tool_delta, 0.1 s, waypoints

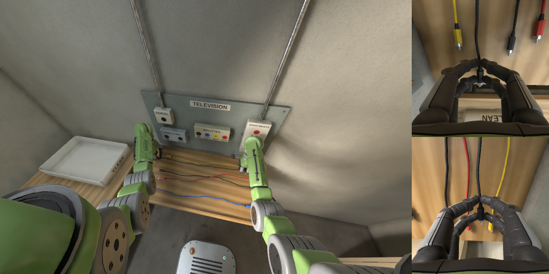R 228 770 419, -2 100 0, 12 0 99, 0, tips 19 -8 147, 18 8 147, -18 12 145, -18 -11 145. L -323 770 508, 2 100 0, -20 0 -98, 0, tips 18 6 147, 18 -8 148, -18 -12 146, -18 11 146. Base. Head 9 48. Camera 824, 0 75 67, 100 0 0

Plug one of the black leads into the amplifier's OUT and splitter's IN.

R509483474497499485500t500536474i500451457m500454464r500545465 L504513480499499514500t500463472i500549457m500546463r500453463 B500500500 E501499
